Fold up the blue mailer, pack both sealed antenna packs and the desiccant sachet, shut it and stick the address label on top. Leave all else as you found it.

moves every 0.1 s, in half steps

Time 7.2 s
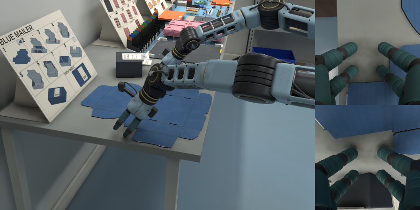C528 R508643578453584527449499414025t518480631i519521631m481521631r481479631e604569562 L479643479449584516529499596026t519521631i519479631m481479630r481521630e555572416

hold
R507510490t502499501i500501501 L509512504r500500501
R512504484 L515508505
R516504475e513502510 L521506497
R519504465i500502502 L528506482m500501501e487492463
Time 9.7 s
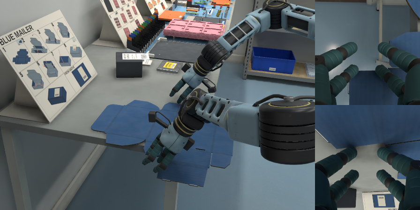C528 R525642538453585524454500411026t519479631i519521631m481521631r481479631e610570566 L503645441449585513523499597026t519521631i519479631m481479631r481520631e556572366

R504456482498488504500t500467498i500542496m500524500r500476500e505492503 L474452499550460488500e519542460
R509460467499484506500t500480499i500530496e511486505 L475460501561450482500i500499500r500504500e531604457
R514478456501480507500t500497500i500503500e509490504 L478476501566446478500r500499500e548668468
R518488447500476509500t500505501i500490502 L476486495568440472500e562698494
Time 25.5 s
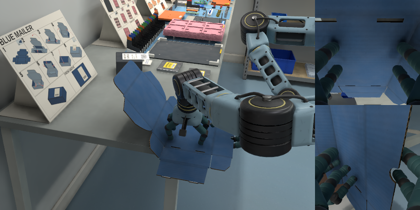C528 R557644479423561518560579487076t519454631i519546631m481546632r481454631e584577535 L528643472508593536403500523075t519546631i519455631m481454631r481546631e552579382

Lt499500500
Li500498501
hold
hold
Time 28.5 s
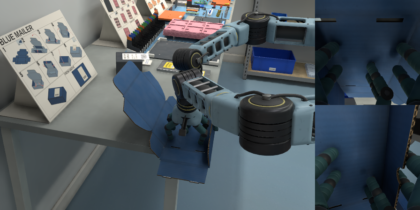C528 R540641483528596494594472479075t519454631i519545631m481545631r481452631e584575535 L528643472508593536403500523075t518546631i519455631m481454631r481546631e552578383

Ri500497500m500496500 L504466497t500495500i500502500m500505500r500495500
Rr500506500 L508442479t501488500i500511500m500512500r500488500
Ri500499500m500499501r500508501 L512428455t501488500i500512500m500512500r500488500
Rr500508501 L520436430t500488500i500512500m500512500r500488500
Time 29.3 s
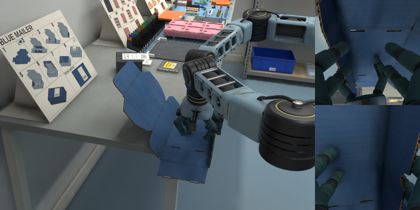C528 R543643482516599496596484478076t519452631i519544631m481545632r481456631e586574539 L532628454507593537403499523045t519530631i519468631m481469631r481531631e558572363

Ri500501500 L513484458t500499500i500503500m500502500r500498500
Ri500501500r500501500
Rt500504500i500501500r500499500 Li500496501
Rr500497500
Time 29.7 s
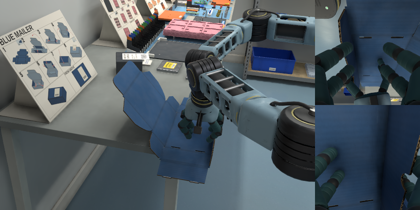C528 R543643482516599497596484478077t519453631i519546631m481546631r481457631e586574539 L534626449508593537403500523040t519528631i519472631m481472631r481528631e560571359

Rt500504500
Rt500504500r500496499 L510506487495500502500
Rm500500499 L529518458482498505500
Rt500503501r500495500 L540540444476498504500e515494474
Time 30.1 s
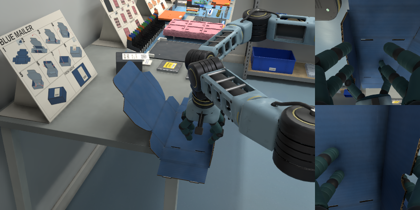C528 R543643482516599496596484478076t519454631i519546631m481546631r481456631e586574539 L535627447507594534403499523041t519529631i519471631m481471631r481529631e561571358

R504506500 L534568452480498504500e509506482
Rm500499500r500495500 L512574470488500501500
L480554486
L457524497
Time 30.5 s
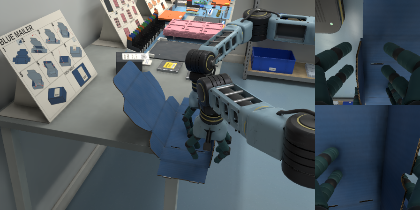C528 R543643482516599497596484478076t519454631i519546631m481546631r481453631e586574539 L538637440506596526402500522041t519529631i519471631m481471631r481529631e562573355

L447506510
Rt499503500 L447500524
Rr500499500 L453498535
Rt499502500 L461498546
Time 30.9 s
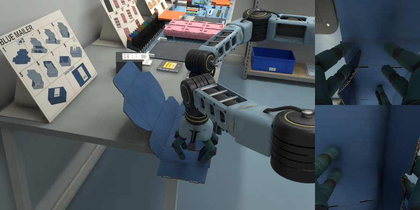C528 R543643482516599497596484478075t518455631i519546631m481546631r481452631e586574539 L530638443507596526403501522041t519529631i519471631m481469631r481529631e559573361

L471498553m500503499
Rm500499501r500500501 L483498559
L497498563m500504499
Rt500500501r500501501 L512498563
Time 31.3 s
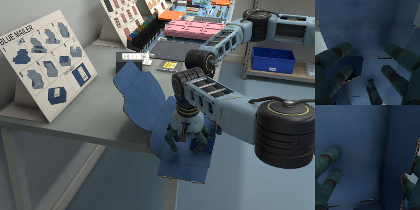C528 R543643482516599496596484478075t518455631i519546631m481546631r481452631e586574539 L526638452506597525403501522041t519529631i519471631m481470631r481529631e555574370

Ri500499500 L526500558
L536500550
Rt501499500r500502500 L545500541
L544500529
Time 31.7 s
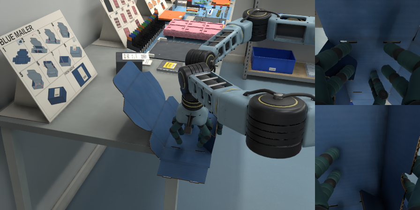C528 R543642482516599496596484478075t518455632i519546631m481546631r481452631e586574539 L530638460506597525402500522041t519529631i519471631m481473630r481529631e553574375

Rr500503500 Lm500499501
L503498493504500500500
Rt501498500m500498500 L471490458512500497500m500498501e514498451
Rr500503501 L454486425528500493500m500498501
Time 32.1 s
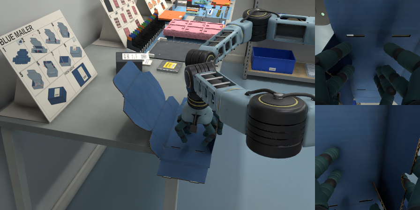C528 R543643482516599496596484479075t518455631i519546631m481546631r481453631e586574539 L532637461506596528403500522041t519529631i519471631m481473631r481529631e554574374

L455486404547500489500m500497500
L460488402562500485500m500498500
Rr500503500 L458490407569500484500
L441492419569498484500
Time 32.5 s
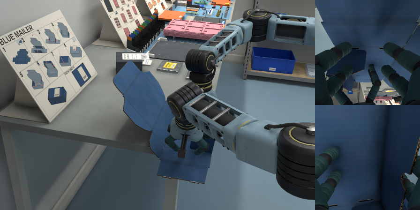C528 R543642482516599496596484478075t519455631i519546631m481546631r481453631e586574539 L526635448512586550403500523041t519529631i519471631m481471631r481529631e563579355

L418494435567498485500
Rt500498500 L400504459556498489500
Ri500499501r500501500 L386516493538498494500
Rt500498500r500499500 L399522517
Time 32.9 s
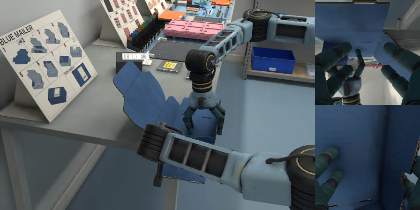C528 R543643482516599496596484478076t519454631i519546631m481546631r481456631e586574539 L511634438518560578403500522041t519529631i519471631m481470631r481529631e564587355

L434518522
Rt499497499i500499500r500498500
hold
Rr500497500
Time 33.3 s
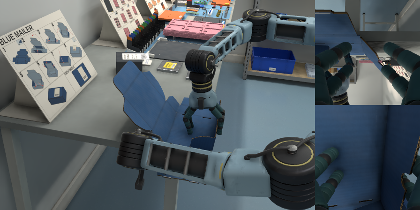C528 R543643482516599496596483478077t518453631i519546632m481546631r481455631e586574539 L502637440518557580402500522041t519529631i519471631m481470631r481529631e560590363

L501498503500500500500
Rm500499499
Rr500497500
Rt500500501 L503500504
Rr500496500 L504500520
Rt501501501 L507502541
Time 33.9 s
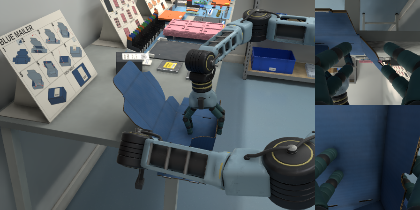C528 R543643482516599496596483478077t518452631i519546631m481545630r481455631e586574539 L502637441518557580402500522041t519529631i519471631m481470631r481529631e560590363

Rm500500501r500496500 L513502557
L520500565
Rt500501500i500499499m500500501 L537494557
Rt500502500 L552488549500502500500
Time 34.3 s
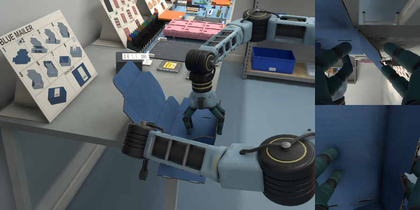C528 R543643482516599496596484478077t519453631i519546631m481546631r481454631e586574539 L505637450518557580402500522041t519529631i519471631m481470631r481529631e559590366

L561484540500510500500
L560482533500522500500
L549486527500532500500
Rr500496500 L536494522500536500500
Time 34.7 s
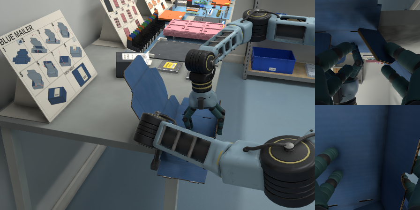C528 R543643482516599496596484478077t518453631i519546630m481547631r481454631e586574539 L514634456525557578405500531042t519530631i519471631m481470631r481529631e559590365

Rt501502501 L529500514501528503500
Ri500500501 L529502505502516505500
Rt500503501m500498500 L532502502t499498500
L532504502502500501500e507496481
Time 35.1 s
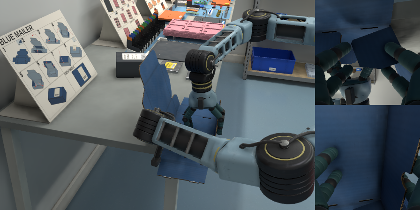C528 R543642482516599496596484479077t519453631i519546631m481547631r481453631e586574539 L519634457532558575409497541044t519530631i519471631m481470631r481529631e559590366

L531504504500488496500
L531504510498472495500
R500508504 L530504516498456495500
R495508506499500497500i500498500r500498500 L527504522498448495500
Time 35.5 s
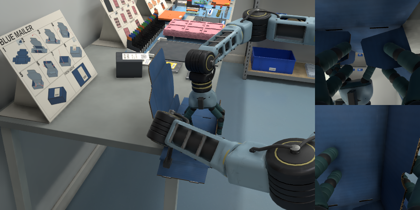C528 R543642482516599496596484478077t519454631i519547631m481546631r481453631e586574539 L523635458523558578404499529042t518529631i519471631m481470631r481530631e562588360

L523506526501452494500r500499500
R495508506 L517508526501462494500m500501500
Rt500501500r500498500 L511512523503478504500
L509514518502490514500r500499500
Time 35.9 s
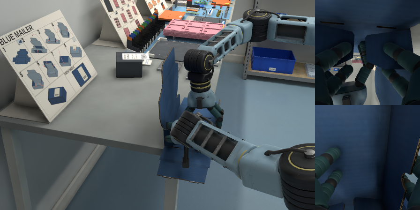C528 R542642482516599496596483479073t519457632i519546631m481546631r481454631e585574538 L526636462505557582400501506041t518529631i519471631m481471631r481529631e564587355

Rt500499499 L508518511502498523500
Rt500498499 L508520506501500527500t500500501
Rt500497499r500497499 L505518503501500522500
Rt500498500 L504514502m500499500r500500499
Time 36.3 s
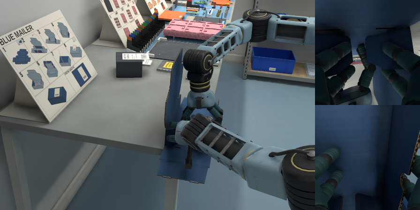C528 R541643482516599496596483479074t519455631i519546631m481545631r481455631e585575538 L527638463496557582401488504040t519527631i519471631m481475631r481529631e565587354

Ri500501500m500501500 Lm500495500
R503506504t500498501i500501500m500501500r500496500 Lt500502500m500494501r500498499
Lm500493501
Lm500492501
Rr500500501 Lm500491501r500497499
R506502501r500501500 Lt500503501m500490502r500497500
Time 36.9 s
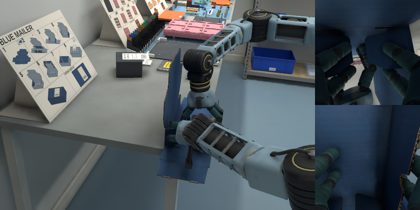C528 R542642482516599496596483479075t518455631i519546631m481546631r481452631e585575538 L527638463495557582401486504040t519528631i519471631m481475630r481530631e565586353

R515488501t501497500r500502500 Lm500489502r500497500
R529462498t500510500i500490500m500489500r500511500 Lm500488502r500497500
R547424498i500488500m500488500r500513500
R553400510497508501500t500511500i500488500m500488500r500513500 Lt500505500m500488501
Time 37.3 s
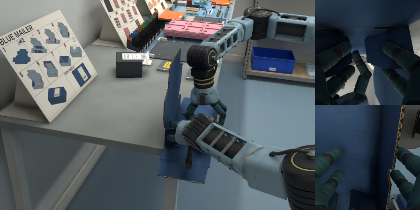C528 R545638482517599496596483479063t518461632i519540631m481539631r481459631e587572541 L526637463496557582401487504040t519527631i519471631m481474631r481529631e565586353

R543400536492524503500t500512500i500488500m500488500r500512500
R525422565486546502500t500512500i500488500m500488500r500512500 Lm500487501r500497499
R509456588477568502500t500512500i500488500m500488500r500512500 Lt500506501
R501484602471584500500t500513500i500487500m500487500r500512500 Lm500486501
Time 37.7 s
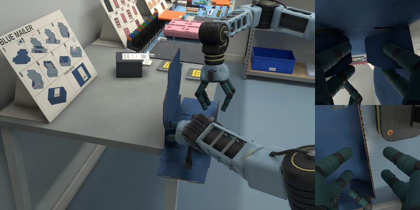C528 R550624488513598489592483465040t518473632i519528631m481528631r481471631e595567553 L526637463496556582401487504040t519527630i519471631m481474631r481529631e565586353

R497502609467590495500t500506500i500488500m500489500r500512500
R496508611464592492500t500506500i500494500m500494500r500505500 Lt499506501m500486501r500496500
R495508610462590487500t500504500i500495500m500496500r500505500 Lm500486501
R490512610459588483500t500506498i500493497m500493497r500506498 Lt499507501m500486501
